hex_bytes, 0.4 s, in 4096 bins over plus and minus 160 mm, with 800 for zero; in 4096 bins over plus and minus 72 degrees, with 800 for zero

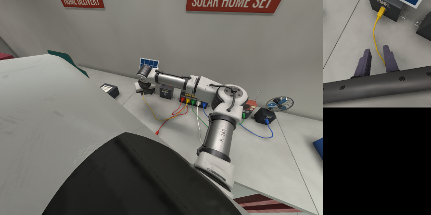R -115 445 577, -17 86 47, 94 0 34, 26. Base. Camera 546, 0 71 70, 100 0 0

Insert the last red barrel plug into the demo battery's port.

52C78E65FA1B7E0439C38800800800
